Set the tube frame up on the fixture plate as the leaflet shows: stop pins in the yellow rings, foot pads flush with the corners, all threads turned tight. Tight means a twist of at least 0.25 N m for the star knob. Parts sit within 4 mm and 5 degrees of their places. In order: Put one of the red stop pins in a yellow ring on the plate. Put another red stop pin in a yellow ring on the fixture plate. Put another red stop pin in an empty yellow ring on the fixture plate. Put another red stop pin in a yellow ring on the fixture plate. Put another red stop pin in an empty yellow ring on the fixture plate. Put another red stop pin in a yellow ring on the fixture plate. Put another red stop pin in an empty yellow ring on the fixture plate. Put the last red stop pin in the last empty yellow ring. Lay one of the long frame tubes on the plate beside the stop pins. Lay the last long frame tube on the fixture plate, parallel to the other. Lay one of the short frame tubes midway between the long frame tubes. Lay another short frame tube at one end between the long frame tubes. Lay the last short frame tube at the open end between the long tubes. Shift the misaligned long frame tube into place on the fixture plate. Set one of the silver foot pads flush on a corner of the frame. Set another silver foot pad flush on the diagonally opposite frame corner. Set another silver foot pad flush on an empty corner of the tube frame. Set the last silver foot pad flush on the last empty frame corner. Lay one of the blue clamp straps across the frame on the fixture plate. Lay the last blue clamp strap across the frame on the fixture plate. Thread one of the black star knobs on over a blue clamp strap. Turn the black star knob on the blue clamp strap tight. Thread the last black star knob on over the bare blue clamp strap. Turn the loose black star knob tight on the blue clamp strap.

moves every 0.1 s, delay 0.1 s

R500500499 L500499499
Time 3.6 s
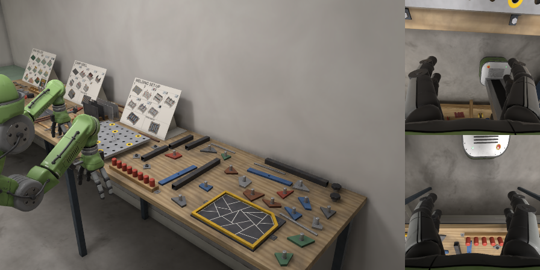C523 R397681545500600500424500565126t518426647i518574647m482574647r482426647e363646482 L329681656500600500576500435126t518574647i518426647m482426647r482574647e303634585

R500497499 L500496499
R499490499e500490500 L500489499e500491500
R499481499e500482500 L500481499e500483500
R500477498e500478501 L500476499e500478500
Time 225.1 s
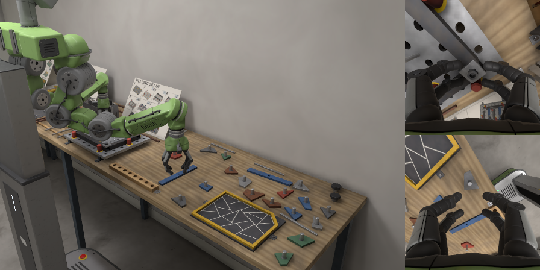C523 R475675570499600500402499480037t519473647i518527647m482526646r482474646e402634581 L354696751499600499492501600033t518525630i518476631m482476631r482525630e322642683

R500511541500523500500i500504500 L491458500
R499512547500527499500e498513511 L478458500
R497513550500529499500m500501500e498512511 L464464499
R494514551501529499500 L453475498e482484493
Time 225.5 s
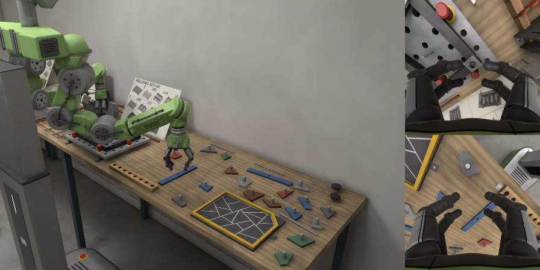C523 R475680588500600499401500515045t519470647i518531647m482531646r482469646e401639585 L348679751499600499492501600033t518525630i518476631m482476631r482525630e319635682

R494514549501528500500 L447486498e480487490
R494512544501526500500e503508506 L445493498500499500500e481495491
R495512539500523500500 L446497498e482499492
R496512532501520500500e502505506 L445499498e483499493
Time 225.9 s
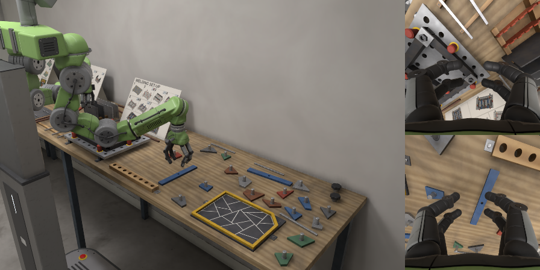C523 R473686609500600499415500552045t519470647i518531647m482531646r482469646e402644590 L326674751500600499491501600033t518525630i518476631m482476631r482525630e311632678

R498511525501516499500 L445500497
R498510516501511499500 L446499495
R498511508501507500500 L446500493
R499508502 L446499491500500500500
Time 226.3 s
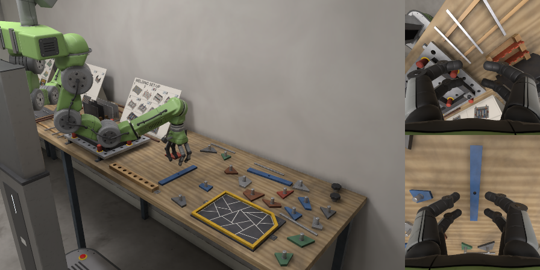C523 R472691619500600499427500569045t519470647i518531647m482531646r482469646e402647592 L302674749500600499491501600033t518525630i518476631m482476631r482525630e304633675

R500504499 L447500489
L448500488
L451500487
L461499489501500501500e490499496
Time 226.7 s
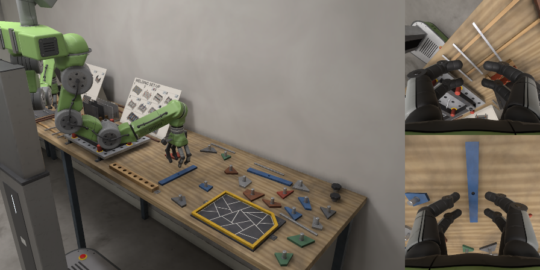C523 R472693619500600500428500570045t519470647i518531647m482531646r482469646e402647592 L280674745501600499491501600033t518525630i518476631m482476631r482525630e297634674

L472499491
L486499494
hold
L500499499500500500500
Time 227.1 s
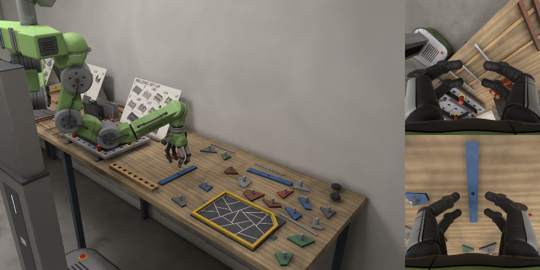C523 R472693619500600500428500570045t519470647i518531647m482531646r482469646e402647592 L270674742500600500491500600033t518525630i518476631m482476631r482525630e296633673

hold
hold
R499512500t500502500i500497500m500498500r500502500
R499524500t500503500i500496500m500496500r500504500
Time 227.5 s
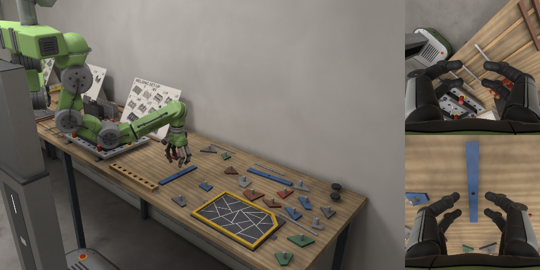C523 R472693619500600500428500570045t519470647i518531647m482531646r482469646e402648592 L270674742500600500491500600033t518525630i518476631m482476631r482525630e296633673

R499528500t500510498i500486497m500486497r500513497
R500526500t500501500i500498500m500498500r500501500
R500523500i500502501r500498501
R500516500500500499500i500506501
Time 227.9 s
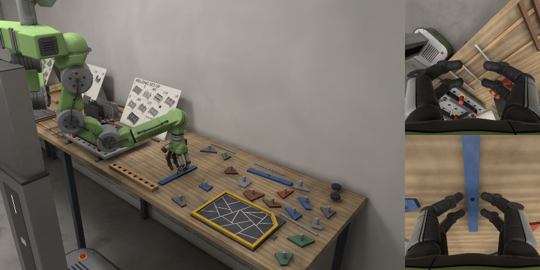C523 R472705620499600500428500570032t519475646i518523646m482524645r482476645e401652591 L270674742500600500491500600033t518525630i518476631m482476631r482525630e296633673

R499509499
R499504499
hold
hold
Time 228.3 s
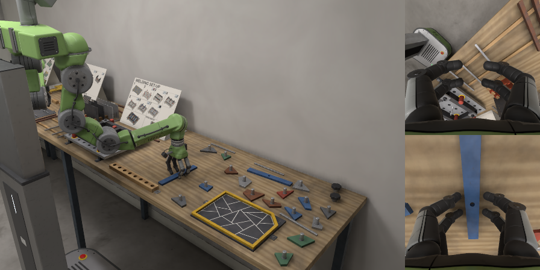C523 R472709620500600500428500570040t519472646i518528646m482527646r482472647e400653591 L270674742500600500491500600033t518525630i518476631m482476631r482525630e296633673

R500500499
hold
Rt500502500i500498500m500498500r500503500
Rt500508500i500492500m500492500r500508500
Rt500512500i500489500m500489500r500512500
Rt500508500i500492500m500493500r500507500
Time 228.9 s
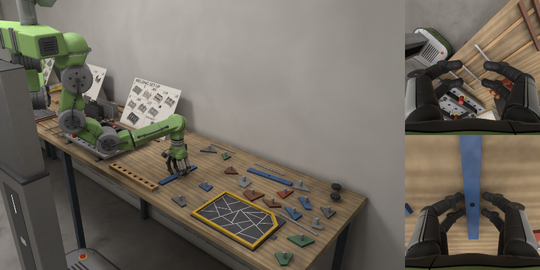C523 R472709620500600500428500570027t519479647i518522646m482521646r482478647e400653591 L270674742500600500491500600033t518525630i518476631m482476631r482525630e296633673

Rt500505498i500492498m500493498r500508497
Rt499512494i500482492m500481492r500519492
Rt499521490i500471485m500470485r500530485
Rt500521490i500471485m500470485r500530485
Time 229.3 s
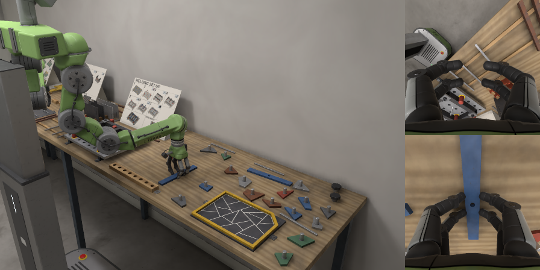C523 R472709620500600500428500570022t518481646i518519645m482519646r482481646e400653591 L270674742500600500491500600033t518525630i518476631m482476631r482525630e296633673

Ri500472487m500471486
R499497499
R499494499t500520491r500529486
R500485499 L499500499
R500474500
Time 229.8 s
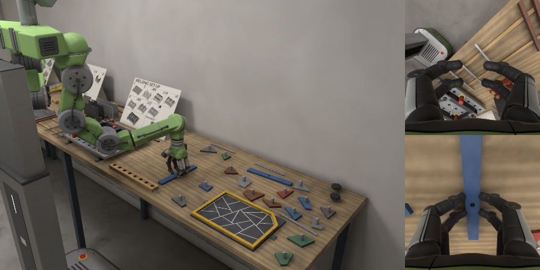C523 R472707619500600500428500570022t519481646i518519646m482519646r482481646e400653591 L270674742500600500491500600033t518525630i518476631m482476631r482525630e296633673

R498458502
R495449505
R486452516
R476463527
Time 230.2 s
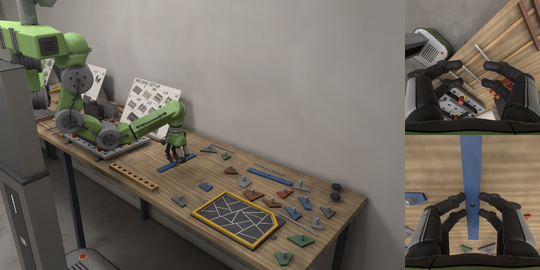C523 R469689623501600500428500570022t519481646i518519646m482519646r482481646e401646592 L270674742500600500491500600033t518525630i518476631m482476631r482525630e296633673

R468476536
R464487541500499501500
R463494541
R461498540
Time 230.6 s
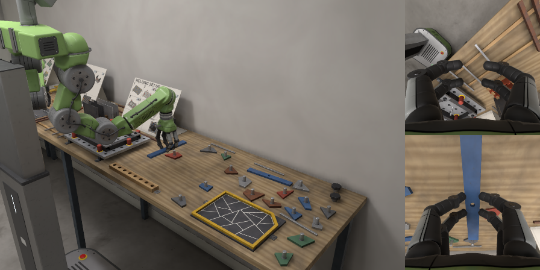C523 R454682639501600499428501569022t519481646i518519646m482519646r482481646e396644595 L270674742500600500491500600033t518525630i518476631m482476631r482525630e296633673

R460499539
R459499538
R458498537
R457498535
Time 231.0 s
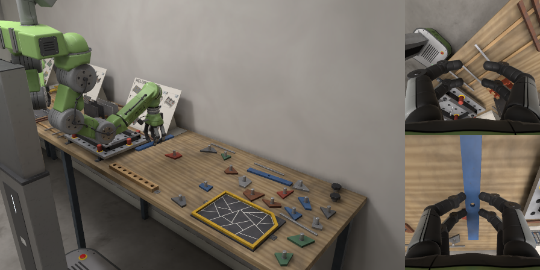C523 R437682656500600499428501569022t519481646i518519646m482519646r482481646e392646599 L270674742500600500491500600033t518525630i518476631m482476631r482525630e296633673

R456498535501499501500
R456498534
R456499534
R456499533
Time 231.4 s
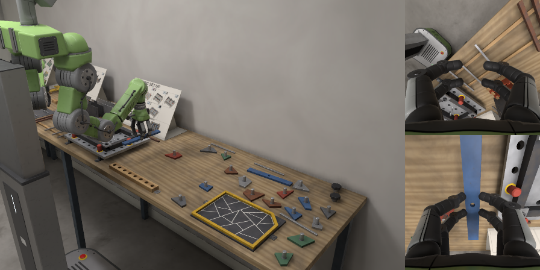C523 R418683671500600499427501569022t519481646i518519646m482519646r482481646e390647605 L270674742500600500491500600033t518525630i518476631m482476631r482525630e296633673

R456498533501499500500
R457498533
R456498533
R456497534
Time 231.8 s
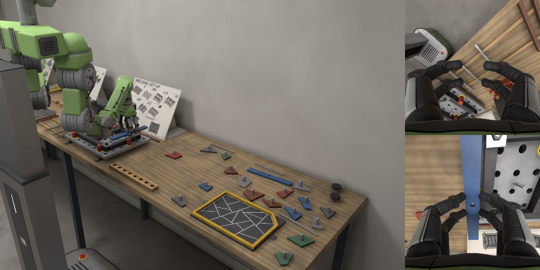C523 R399683686501600499427501568022t519481646i518519646m482519646r482481646e386647615 L270674742500600500491500600033t518525630i518476631m482476631r482525630e296633673

R457497534
R456497534501499501500
R456498533
R456498533
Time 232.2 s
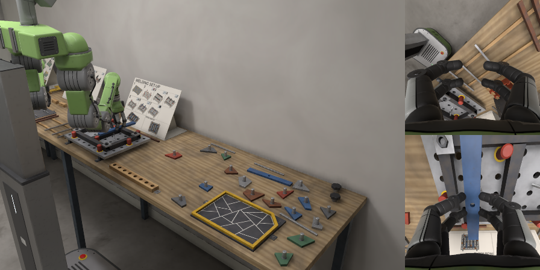C523 R380683701501600499426501567022t519481646i518519646m482519646r482481646e380646628 L270674742500600500491500600033t518525630i518476631m482476631r482525630e296633673

R457497532
R458497532
R462498529501499501500
R466499526
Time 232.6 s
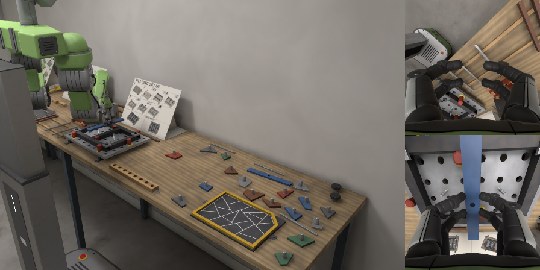C523 R362683715500600499426501567022t519481646i518519646m482519646r482481646e372640641 L269674742500600500491500600033t518525630i518476631m482476631r482525630e296633673

R472501521
R478503516
R486505511
R493506506
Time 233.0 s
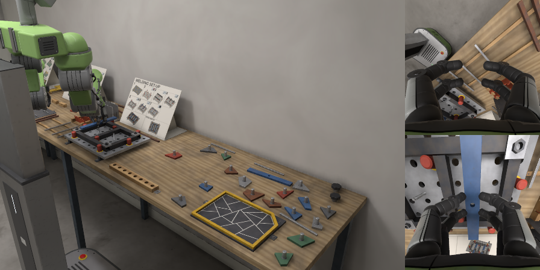C523 R352686723500600499426501567022t519481646i518519646m482519646r482481646e367635648 L269674742500600500491500600033t518525630i518476631m482476631r482525630e296633673

R497505502
R500502500
hold
hold
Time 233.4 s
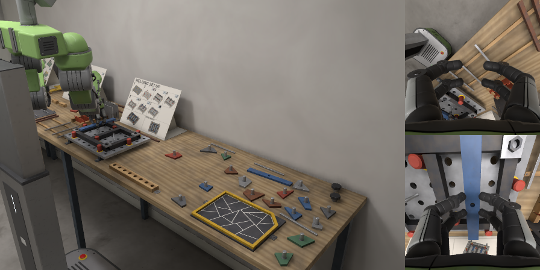C523 R351688723500600499426500567022t519481646i518519646m482519646r482481646e367634648 L270674742500600500491500600033t518525630i518476631m482476631r482525630e296633673

R500497498
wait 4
R501497497
hold
hold
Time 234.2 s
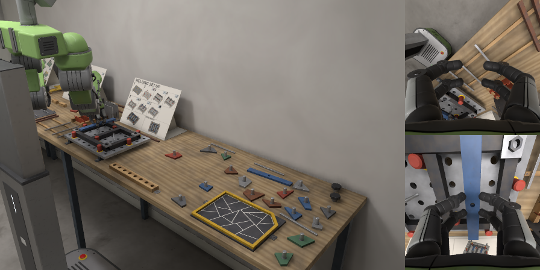C523 R351688723500600500426500567022t519481646i518519646m482519646r482481646e367635648 L269674742500600500491500600033t518525630i518476631m482476631r482525630e296633673

hold
R500498498
R499499497501499499500
R499501497
R500502497
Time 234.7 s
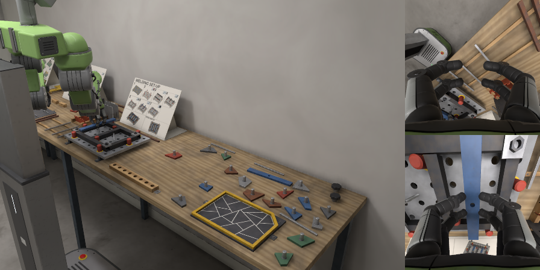C523 R351688723500600500425500566022t519481646i518519646m482519646r482481646e367636647 L270674742500600500491500600033t518525630i518476631m482476631r482525630e296633673

R500504497
R500504498
R501502498
R501499499
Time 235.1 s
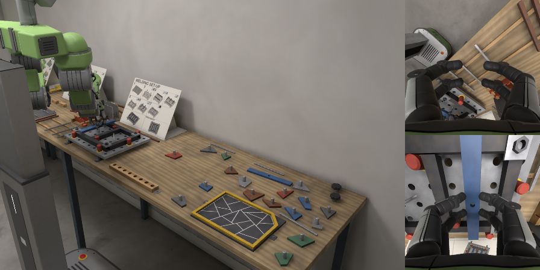C523 R351691723501600500425500566022t519481646i518519646m482519646r482481646e367636647 L269674742500600500491500600033t518525630i518476631m482476631r482525630e296633673

hold
hold
R500501498
R500504498
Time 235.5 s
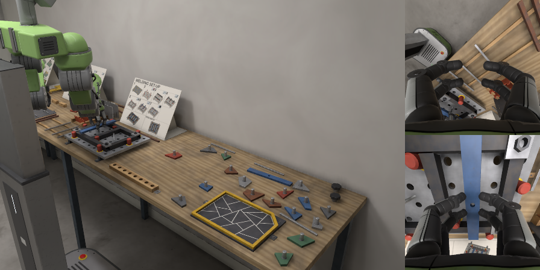C523 R351691723500600500425500566022t519481646i518519646m482519646r482481646e367636647 L269674742500600500491500600033t518525630i518476631m482476631r482525630e296633673

R500504498
R500504498t500515494i499478491m499477490r499522491
Rt500505499i500492498m500492498r500508498
Rt500499500i500501500m500501500r500499500
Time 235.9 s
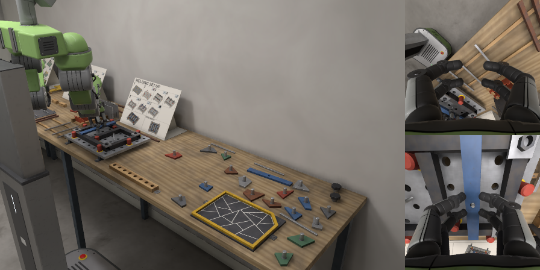C523 R351694723501600500425500566022t519481646i518519646m482519646r482481646e367637647 L269674742500600500491500600033t518525630i518476631m482476631r482525630e296633673

Rt500499500i500501500m500501500
Rt500499500i500501500m500501500r500499500
Rt500498500i500502500m500502500r500498500
Rt500495500i500505500m500505500r500495500
Rt500495500i500505500m500505500r500494500
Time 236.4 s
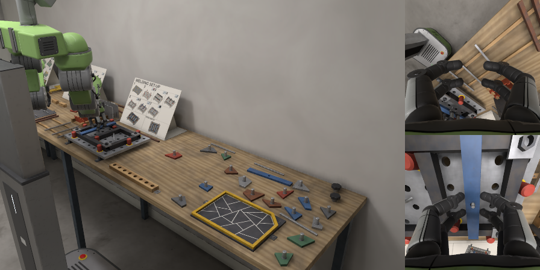C523 R351693723500600500425500566030t519477646i518523646m482523646r482477646e367637647 L269674742500600500491500600033t518525630i518476631m482476631r482525630e296633673

Rt500496500
Rt500497500i500502500m500502500
R501499499i500502500m500502500
R502499500499500501500r500499500
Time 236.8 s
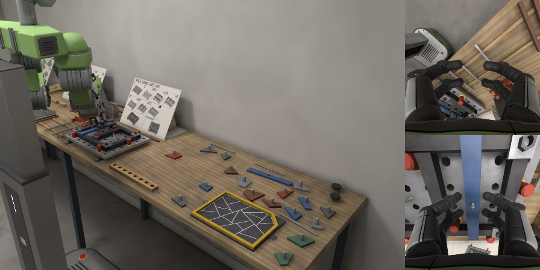C523 R351693723501600500425500566039t519472646i518527646m482527646r482473646e367637647 L269674742500600500491500600033t518525630i518476631m482476631r482525630e296633673

R502499500
hold
hold
Rt500502500i500498500m500498500r500502500
Rt500508500i500492500m500492500r500508500
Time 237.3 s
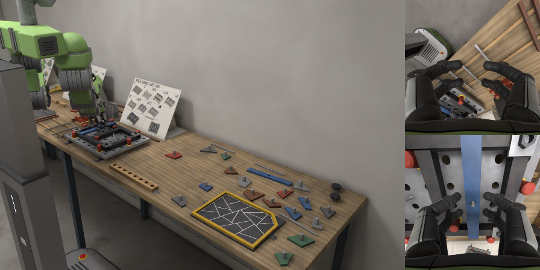C523 R352693723500600499425500566040t519472646i518528646m482528646r482472646e368636648 L269674742500600500491500600033t518525630i518476631m482476631r482525630e296633673

Rt500511500i500488500m500488500r500512500
R500499499t500508500i500492500m500492500r500508500
Rt500505499i500492498m500492498r500508498
Rt500512495i500481492m500481492r500519492
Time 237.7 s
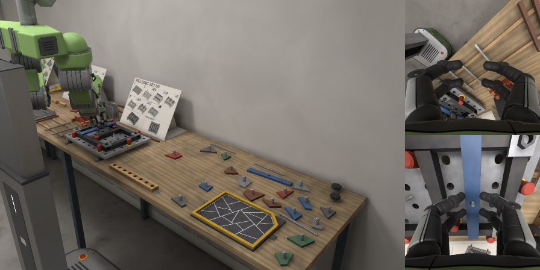C523 R352693723500600499425500566025t519480647i518521647m482521647r482480647e368636648 L269674742500600500491500600033t518525630i518476631m482476631r482525630e296633673

Rt500520490i500470485m500470485r500530485
Rt500521490i500470485m500470485r500530485
hold
R500496498
R500494498t500519491
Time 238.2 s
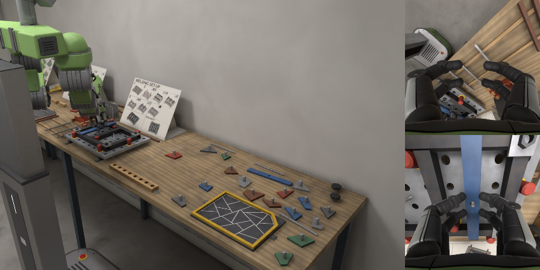C523 R352694723500600499425500566022t519482646i518519646m482519646r482481646e368636648 L269674742500600500491500600033t518525630i518476631m482476631r482525630e296633673

R500492499
R500492499
hold
hold
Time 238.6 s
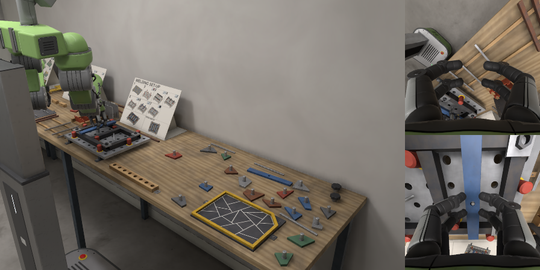C523 R352692723500600499425500566022t519482646i518519646m482519646r482481646e367635648 L270674742500600500491500600033t518525630i518476631m482476631r482525630e296633673

hold
R499498498
R499498497500500501500
R499496497
R500494498
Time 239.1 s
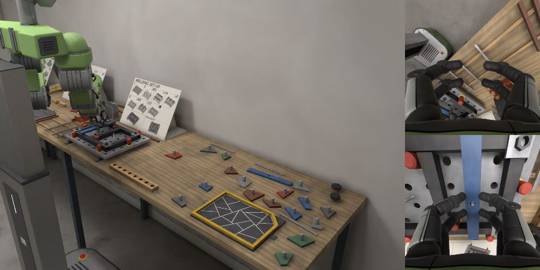C523 R351692723499600499425500566022t519482646i518519646m482519646r482481646e368636648 L270674742500600500491500600033t518525630i518476631m482476631r482525630e296633673

R499494498
hold
hold
hold
R500501498
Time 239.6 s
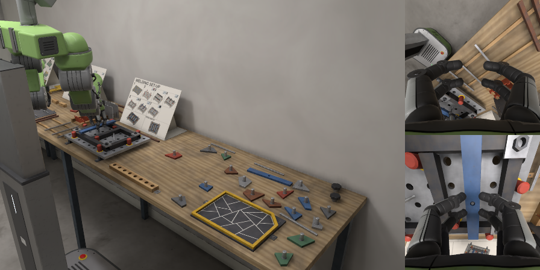C523 R351691723499600499425500566022t519482646i518519646m482519646r482481646e368635648 L270674742500600500491500600033t518525630i518476631m482476631r482525630e296633673

R500504498
R500505497
R500503498t500515494i500477491m500478491r500522491
Rt500505498i500492497m500492497r500508497
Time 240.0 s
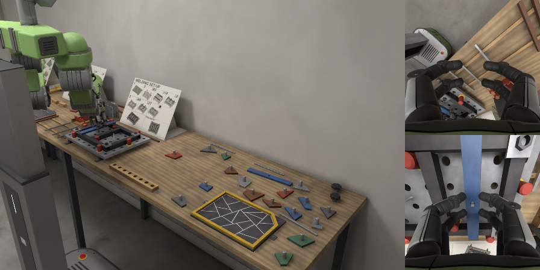C523 R351693723499600499425500566022t519481646i518519646m482519646r482481646e368636648 L270674742500600500491500600033t518525630i518476631m482476631r482525630e296633673

Rt500499500i500501500m500501500r500499500
R500497498t500499500i500501500m500501500r500499500
Rt500499500i500501500m500501500r500499500
Rt500498500i500502500m500502500r500499500
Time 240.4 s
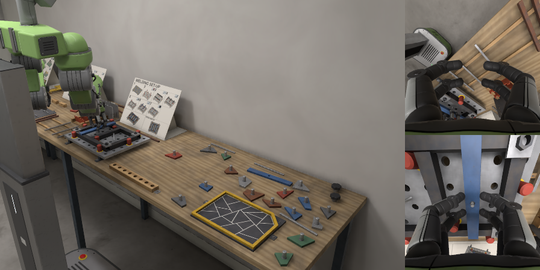C523 R351693723499600499425500566026t519479646i518521646m482521646r482479646e368636648 L269674742500600500491500600033t518525630i518476631m482476631r482525630e296633673

Rt500495500i500505500m500505500r500495500
Rt500495500i500505500m500505500r500494500
Rt500496500m500504500
Ri500502500
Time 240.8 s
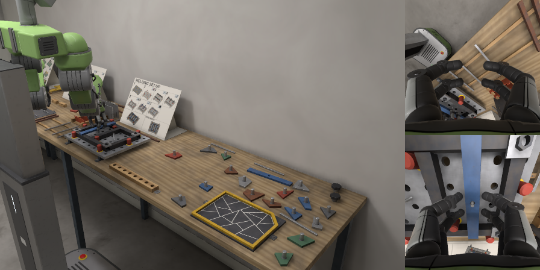C523 R351693723499600499425500566036t519474646i518526646m482526646r482474646e368636648 L269674742500600500491500600033t518525630i518476631m482476631r482525630e296633673

R500500498
Ri500501500m500501500
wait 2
Lt500501502i500498502m500498502r500501502
R501499498 Lt500511510i500488510m500487510r500512510
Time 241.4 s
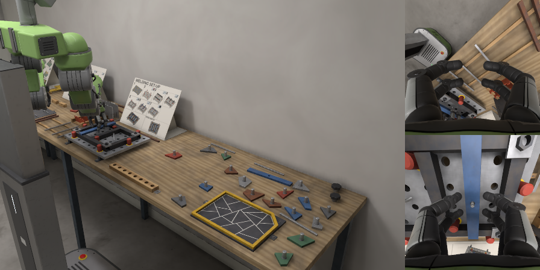C523 R351693723499600499425500566038t519473646i518527646m482527646r482473646e368636648 L269674742500600500491500600034t518525631i518475631m482476631r482525631e296633673

Lt500526516i500470517m500469517r500530517
Lt500541514i500462514m500462514r500537514
Li500468506m500468506r500532506
Lt500521500i500478499m500479500r500521500
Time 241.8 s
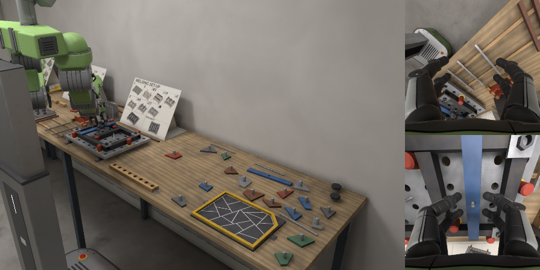C523 R351693723499600499425500566038t519473646i518527646m482527646r482473646e368636648 L269674742500600500491500600111t518564648i518437648m482437648r482563648e296633673

Lt500510498r500511498
Lm500495499r500505499
hold
R500494498 L508499499500501500500t500490500i500506500m500505500r500494500
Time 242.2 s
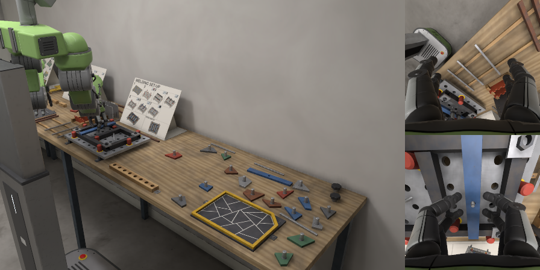C523 R351693723499600499425500566038t519473646i518527646m482527646r482473646e368636648 L269674742500600500491500600126t518574647i518427647m482426647r482574646e296633673

R500486498 L520499501500503500500t500486500i500512500m500511500r500488500
R503475497 L535499502500504500500i500512500m500511500r500488500
R509463493 L548499504500505500500t500493500i500511500m500510500r500489500
R521460487 L555499504500506500500t500495500i500511500m500510500r500488500
